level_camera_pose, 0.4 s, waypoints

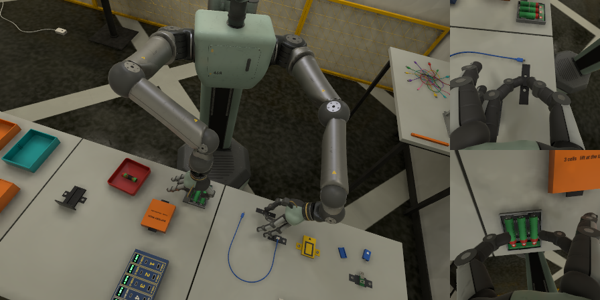R -18 909 408, -7 100 -3, -95 -6 29, 44, tips 0 -32 130, 23 95 136, 0 29 131, -23 97 134. L 258 895 340, -69 69 22, 29 -1 96, 3, tips 0 12 145, 23 -78 145, 0 -9 147, -23 -78 145. Base. Camera 969, 9 82 56, 99 -11 0
R496727352493600497405494529044t500500500i500500500m500500500r500500500 L565724335431569522529499596003t500500500i500500500m500500500r500500500 B500500500

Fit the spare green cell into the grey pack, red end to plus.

R483724346488596473405496529078t500481515i500504496m500519515r500505495 L548723341431570522529499596000t500492497m500513494
